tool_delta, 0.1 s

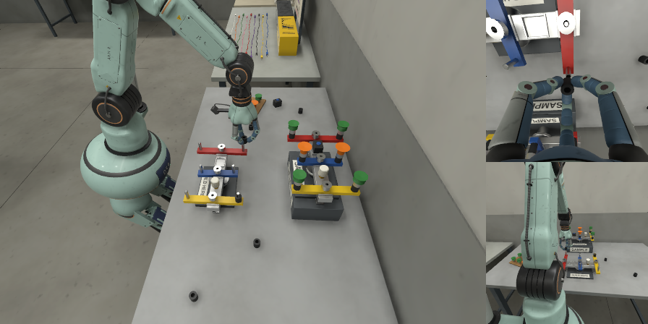R -16 579 660, 1 100 0, 61 0 79, 16, tips 0 -15 146, 14 8 147, -14 8 146. Base. Camera 723, -2 73 69, 100 3 0

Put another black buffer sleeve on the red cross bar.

R505501503500501500486t500504498i494497497m506497497 B500500500
